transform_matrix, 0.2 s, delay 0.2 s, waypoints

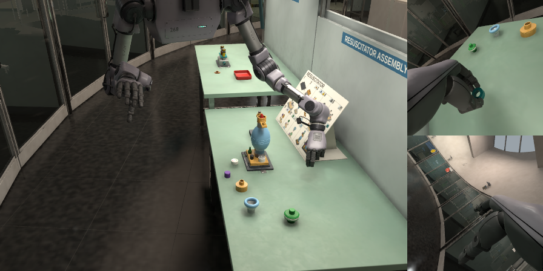R 450 -343 472, 69 -31 -66, 71 12 69, 96, tips 15 -12 123, 26 105 124, 5 106 125, -16 106 122, -40 102 103. L 441 396 90, 0 1 -100, -76 65 1, 23, tips 15 -26 124, 22 -65 126, 5 -64 125, -12 -41 58, -27 -39 53. Base. Camera 1504 -555 916, -82 35 -45, 40 91 -2
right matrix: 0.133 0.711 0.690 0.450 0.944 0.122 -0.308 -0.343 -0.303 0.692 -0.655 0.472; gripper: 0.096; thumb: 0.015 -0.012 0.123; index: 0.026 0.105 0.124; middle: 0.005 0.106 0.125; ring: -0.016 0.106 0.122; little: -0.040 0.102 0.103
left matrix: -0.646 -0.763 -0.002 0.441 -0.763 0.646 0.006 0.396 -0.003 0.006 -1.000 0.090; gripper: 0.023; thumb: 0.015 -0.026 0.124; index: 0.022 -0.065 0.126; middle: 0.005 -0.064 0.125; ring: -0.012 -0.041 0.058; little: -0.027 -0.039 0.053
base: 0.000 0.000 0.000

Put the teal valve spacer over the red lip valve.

right matrix: 0.133 0.715 0.687 0.450 0.943 0.122 -0.310 -0.343 -0.305 0.689 -0.658 0.472
left matrix: -0.850 -0.527 0.001 0.408 -0.527 0.850 -0.001 0.405 0.000 -0.001 -1.000 0.131; gripper: 0.008; thumb: 0.017 -0.039 0.121; index: 0.021 -0.055 0.124; middle: 0.005 -0.059 0.123; ring: -0.012 -0.042 0.056; little: -0.027 -0.039 0.052
